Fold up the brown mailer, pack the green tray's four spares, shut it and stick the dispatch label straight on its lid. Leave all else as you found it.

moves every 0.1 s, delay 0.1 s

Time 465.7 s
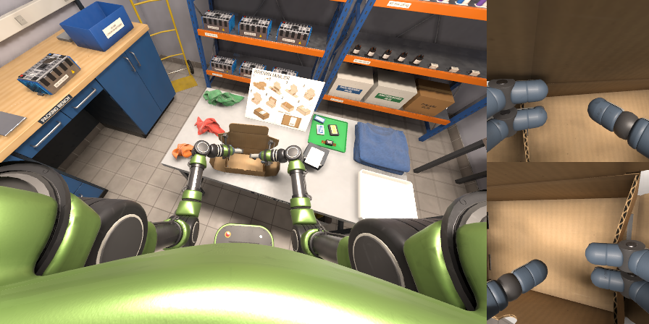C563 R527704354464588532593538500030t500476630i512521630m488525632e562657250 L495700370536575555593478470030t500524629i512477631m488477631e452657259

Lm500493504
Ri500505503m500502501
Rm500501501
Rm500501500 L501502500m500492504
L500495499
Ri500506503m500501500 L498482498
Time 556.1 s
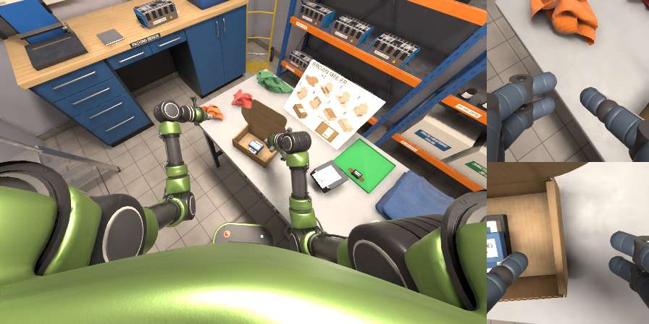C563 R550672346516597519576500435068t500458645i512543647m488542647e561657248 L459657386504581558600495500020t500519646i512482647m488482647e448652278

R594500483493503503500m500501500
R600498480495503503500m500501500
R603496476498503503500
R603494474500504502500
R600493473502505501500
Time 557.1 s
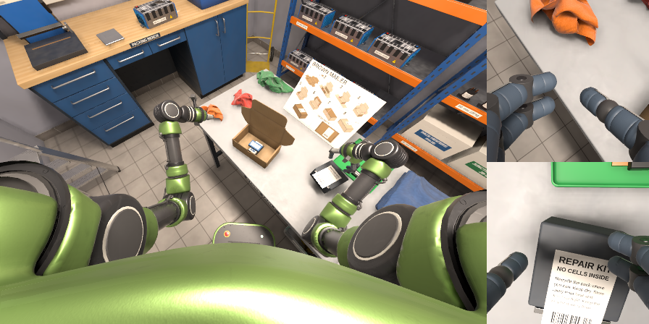C563 R622671331512599512568501426068t500457645i512542647m488542647e575655254 L459657386504581558600495500020t500519646i512482647m488482647e448652278

R586518494495506504500
R561525494495503505500
R534532495
R515535497
R505528498500501499500
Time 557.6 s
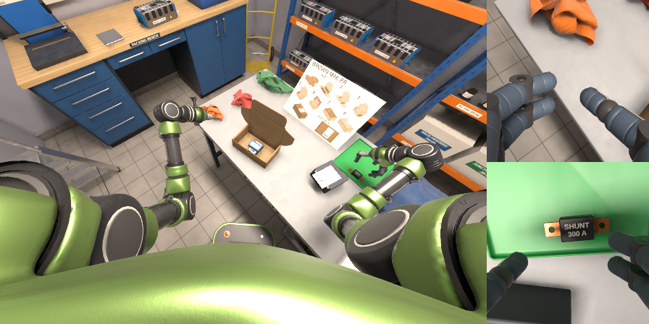C563 R652679328506600506562501422068t500457645i512542647m488542647e593649263 L459657386504581558600496500020t500519646i512482647m488482647e448652278

hold
hold
hold
hold
hold
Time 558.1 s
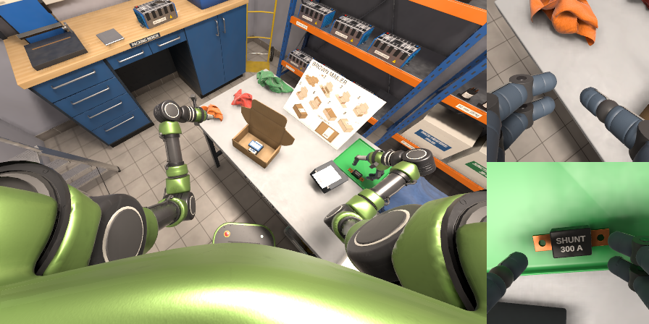C563 R654686328507600506561500421068t500457645i512542647m488542647e593649262 L459657386504581558600496500020t500519646i512482647m488482647e448652278

hold
hold
R498499499
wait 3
R520499498495510498500t500504500i500496500m500496500
R541500496490521496500t500505500i500495500m500495500
R559499494486530493500t500505500i500495500m500495500
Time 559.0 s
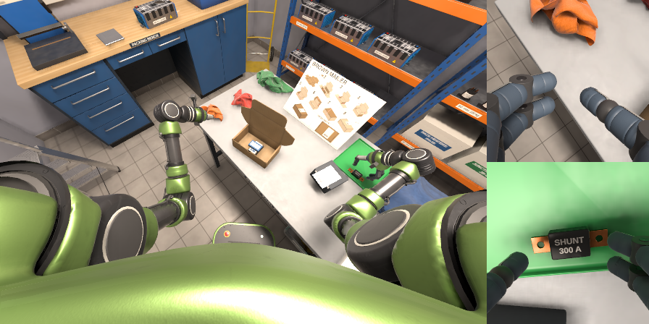C563 R656686328508600503558498419065t500458645i512540647m488540647e593649262 L459657386504581558600496500020t500519646i512482647m488482647e448652278

R563497492486533492500t500501500i500499500m500499500
R548496493490525493500t500505500i500496500m500496500
R528496495t500503500i500498500m500498500
Rt500505499i500496499m500496499
Rt500500501i500499500m500499500
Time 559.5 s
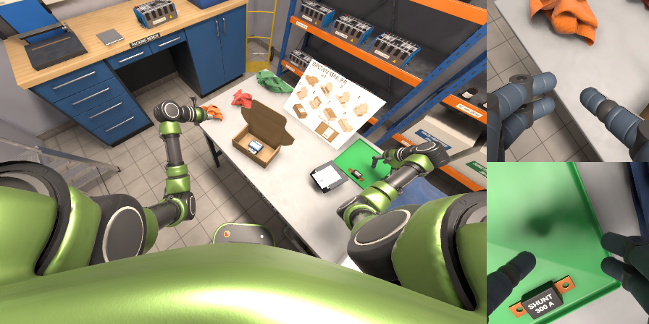C563 R675686325513598485528482406054t500464645i512535647m488536647e602643268 L459657386504581558600496500020t500519646i512482647m488482647e448652277

Rt500499500
hold
R496499500500499500500t500496500i500504500m500504500
R479500501504489503500t500493500i500507500m500507500
R459501503508479505500i500507500
R442500503513469507500
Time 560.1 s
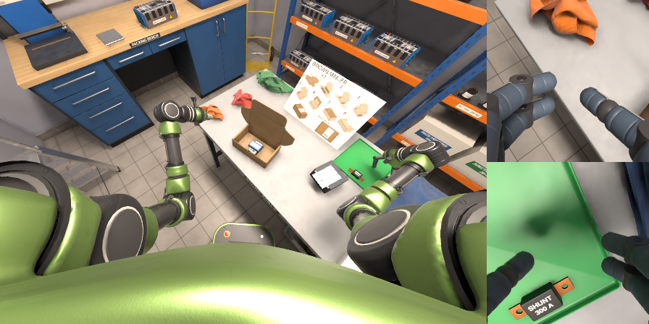C563 R674686325513598486529482406059t500461645i512537647m488537647e602643268 L459657386504581558600496500020t500519646i512482647m488482647e448652278

R437498503514466507500
R451497501512474506500
R470498501507484504500
R487499500
hold
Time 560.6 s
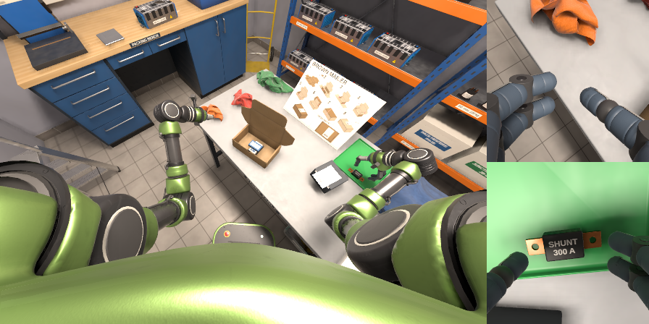C563 R655686327508600505561499421067t500457645i512542647m488541647e593649262 L459657386504581558600496500020t500519646i512482647m488482647e448652278

hold
hold
R500511499t500504500i500496500m500496500
R500523499500501500500t500505500i500495500m500495500
R500530499t500505500i500495500m500495500
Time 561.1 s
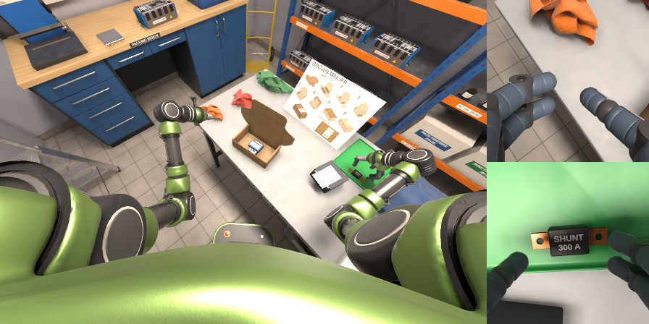C563 R654686327507600505563500422066t500458645i512541647m488541647e593649262 L459657386504581558600496500020t500519646i512482647m488482647e448652278

R500527499t500505500i500495500m500495500
R500518499t500505500i500495500m500495500
Rt500505500i500495500m500495500
Rt500505500i500495500m500495500
Rt500505500i500495500m500495500
